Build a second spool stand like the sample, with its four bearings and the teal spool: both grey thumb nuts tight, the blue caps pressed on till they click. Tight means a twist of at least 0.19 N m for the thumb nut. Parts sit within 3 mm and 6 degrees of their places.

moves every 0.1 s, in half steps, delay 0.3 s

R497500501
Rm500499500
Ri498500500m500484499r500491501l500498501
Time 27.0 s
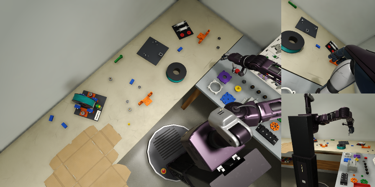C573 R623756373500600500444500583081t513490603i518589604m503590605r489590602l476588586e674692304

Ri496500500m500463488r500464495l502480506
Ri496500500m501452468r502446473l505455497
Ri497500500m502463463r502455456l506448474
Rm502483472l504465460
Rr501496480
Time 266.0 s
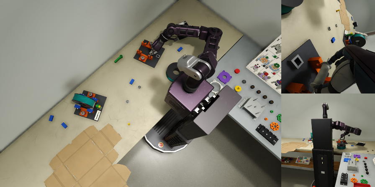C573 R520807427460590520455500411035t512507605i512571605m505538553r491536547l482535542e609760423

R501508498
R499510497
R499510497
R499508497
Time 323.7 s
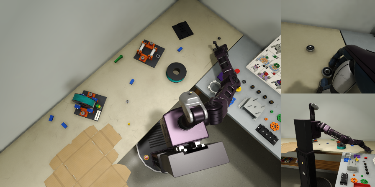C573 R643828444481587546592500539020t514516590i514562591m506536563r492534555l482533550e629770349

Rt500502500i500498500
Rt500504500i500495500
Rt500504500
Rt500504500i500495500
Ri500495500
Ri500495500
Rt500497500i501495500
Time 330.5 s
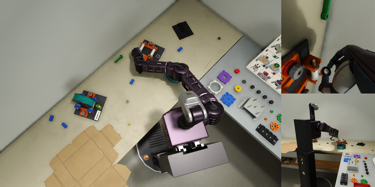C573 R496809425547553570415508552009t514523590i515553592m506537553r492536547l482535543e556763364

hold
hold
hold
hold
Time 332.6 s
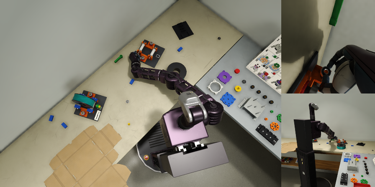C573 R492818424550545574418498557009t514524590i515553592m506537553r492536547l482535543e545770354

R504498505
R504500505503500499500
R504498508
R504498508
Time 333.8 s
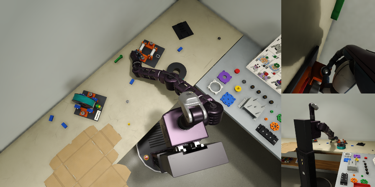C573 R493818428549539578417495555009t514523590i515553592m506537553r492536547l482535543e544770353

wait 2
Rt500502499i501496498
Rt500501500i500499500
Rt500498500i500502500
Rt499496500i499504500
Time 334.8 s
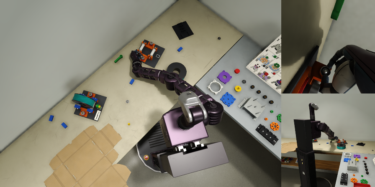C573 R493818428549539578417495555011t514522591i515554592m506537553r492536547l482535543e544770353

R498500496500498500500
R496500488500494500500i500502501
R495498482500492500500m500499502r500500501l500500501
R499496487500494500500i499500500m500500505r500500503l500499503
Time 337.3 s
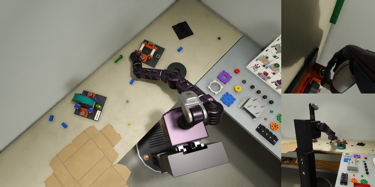C573 R493818426546539580415495552000t515532588i517544589m505537561r492534555l482533550e548771355

R504498508
R500500500i499503502
R499500497t500500501
hold
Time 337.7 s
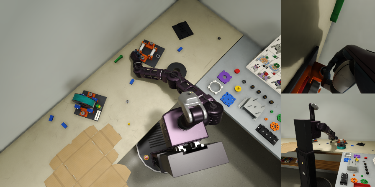C573 R493817428546539580414495551000t514531590i516546590m505537562r492534556l482533550e548771355

hold
Ri500499500
hold
hold
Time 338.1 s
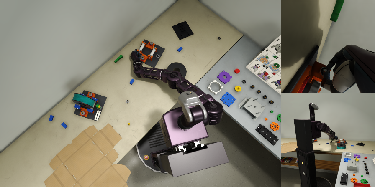C573 R493818428546539580415495552000t514531591i515549592m505537562r492534556l482533550e548771355

R501498498500508500500
R500498500500520500500
R500500500500514500500
R502500501501492498500i500501500
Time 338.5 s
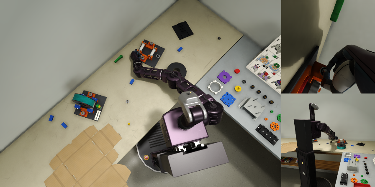C573 R493818428546539580415495552000t514531591i515548592m505537562r492534556l482533550e548771355

R504500501503472499500
R506498502503466499500
R504498501500482500500
R499498502500508500500
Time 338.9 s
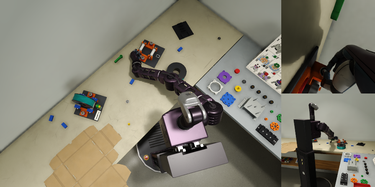C573 R493818428550539577417495556000t514531591i515548592m505537562r492534556l482533550e544770353

R498498503500526500500t500499500
R499500502499534502500
R501500498499518502500
R501500498500492500500
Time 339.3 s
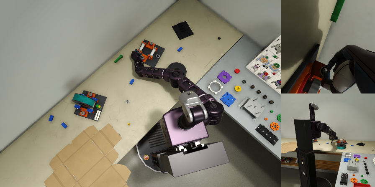C573 R494817429544538581413495549000t515531591i516548591m505537562r492534556l482533550e551771357

R503498502501472498500
R504498501501466498500
R503498502501482498500
R501500503500508500500
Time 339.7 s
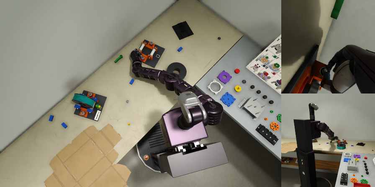C573 R494818429548539579416495554000t515530590i516548591m505537562r492534556l482533550e545771353

R499500502500518500500
R500500500500512500500
Rt499500501
hold
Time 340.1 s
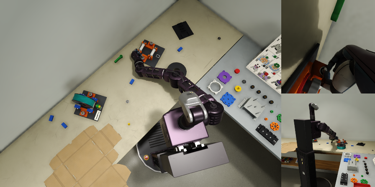C573 R494817429543538581413495549000t515531590i516548591m505537562r492534556l482533550e551771357

hold
Ri499501501
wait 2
R502500501
hold
Rt500499501i499501502
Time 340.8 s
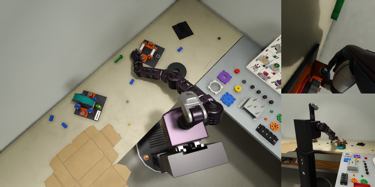C573 R494817429546538580414495551000t514531590i515548591m505537562r492534556l482533550e548771355

hold
Rt500497501i499503502
R498496492t499484500i497516500
R490488479t499481500i497520499
R485474471i497521499e516506505
R488464475t500496499i500505499
R493468486i500498500
Rt500503500i501495500
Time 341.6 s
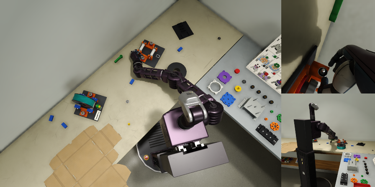C573 R493816426546538580414495551021t514517591i513563592m505537562r492534556l482533550e549771356

R499496497
Ri500498500
hold
R499498494498500503500
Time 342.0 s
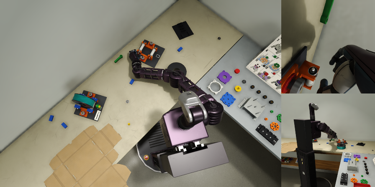C573 R491811424546539580414495551022t514516591i514564591m505537562r492534556l482533550e552771357

R495498478490500508500
R493498460480500513500
R490496446473500516500
R489494437468500520500
R488494435467500521500e522500510
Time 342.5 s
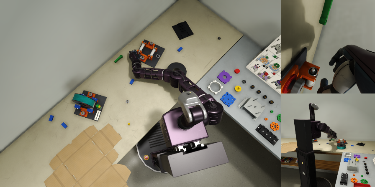C573 R491811423545540580414494552021t513517591i514562591m505537562r492534556l482533550e553771358

R488496435467502521500e518490512
R490498436467502521500e517494511
R488498435467500521500
R490498436465500520500
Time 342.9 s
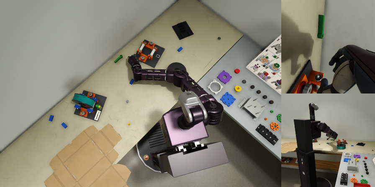C573 R489811410537563568415494552021t513517591i514562591m505537562r492534556l482533550e558773359

R490496436465500520500
R490498436466502518500
R491498434467502521500e514508500
R495500432467500521500e519494510
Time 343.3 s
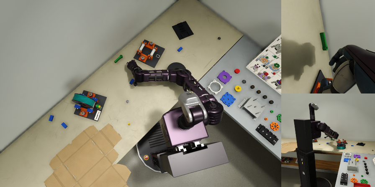C573 R486811396526583550416494554021t513517591i514562591m505537562r492534556l482533550e562773360

R497498431467500521500e523486515
R500500428465500520500e525486517
R501500426465500520500e526488515
R501500426467500521500e526488515
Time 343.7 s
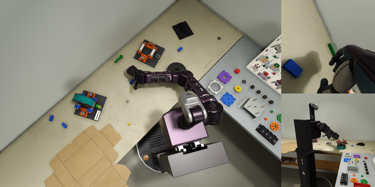C573 R484811382513595528417495556021t513517591i514562591m505537562r492534556l482533550e565775360

R504502426467500521500e527492510
R504502426465500520500e527510499
R504502426465500520500e528528487
R502502425465500520500e526536479
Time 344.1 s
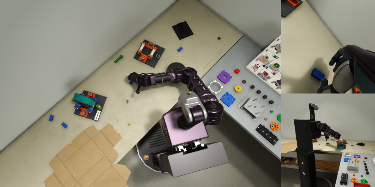C573 R484811368501600508418496557021t513517591i514562591m505537562r492534556l482533550e570773363

R502504427468500520500e527538477
R501504433471500519500e525538473
R501502443475500517500e522542467
R500502452480500513500
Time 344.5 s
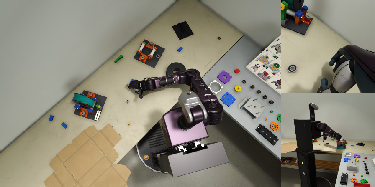C573 R484812350484597481418498558021t513517591i514562591m505537562r492534556l482533550e576777361

R501504462483500511500
R501502477489500505500
hold
R498500499500500500500
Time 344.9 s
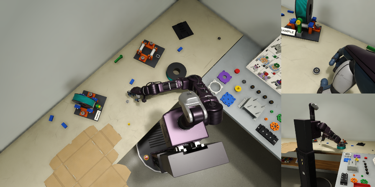C573 R484812337473589463419499558021t513517591i514562591m505537562r492534556l482533550e580785355

hold
hold
R484510502
R460526507
R447542508
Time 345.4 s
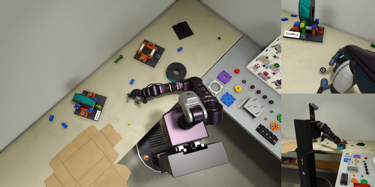C573 R484812334471587459419500558021t513517591i514562591m505537562r492534556l482533550e582787354

R451550509
R468550505
R487546501
R498532499
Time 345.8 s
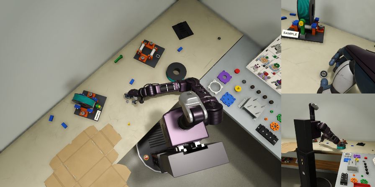C573 R479816335471587459419500558021t513517591i514562591m505537562r492534556l482533550e576788352

R500516500
R500504500
hold
hold
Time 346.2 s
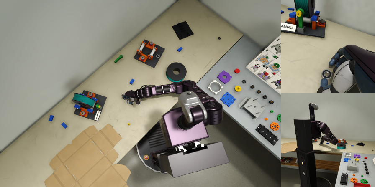C573 R474826336471587459419500558021t513517591i514562591m505537562r492534556l482533550e573790349

hold
R499506497
R498510499
R498512499
R500510500
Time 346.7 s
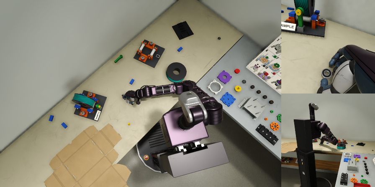C573 R474827337471587459419500558021t513517591i514562591m505537562r492534556l482533550e573790349

R500500500
hold
R498500499
hold
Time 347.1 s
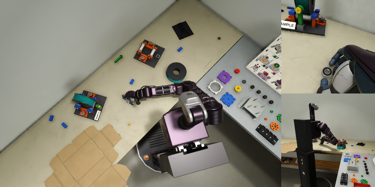C573 R474828337470586459419499558020t514517590i514562591m505537562r492534556l482533550e573791348

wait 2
Rt500503500i500495500
Rt500504500
hold
Rt500503500i500495500
Rt500503500i500495500
